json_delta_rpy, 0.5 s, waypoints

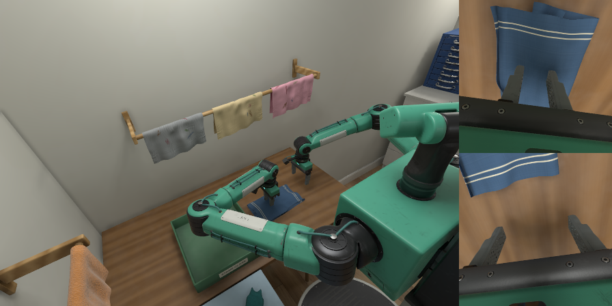R 561 -113 846, 1 0 -100, 100 -2 1, 91. L 522 122 848, 1 -1 -100, 100 -2 1, 33. Base. Camera -103 559 1730, 74 -32 -60, -48 -87 -13

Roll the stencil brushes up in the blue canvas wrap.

{"right": {"position": {"x": -58.2, "y": 48.9, "z": -3.6}, "grip": 0.70}, "left": {"position": {"x": -55.3, "y": 40.7, "z": -7.7}, "rotation": {"roll": 0.1, "pitch": 0.1, "yaw": 0.0}}}
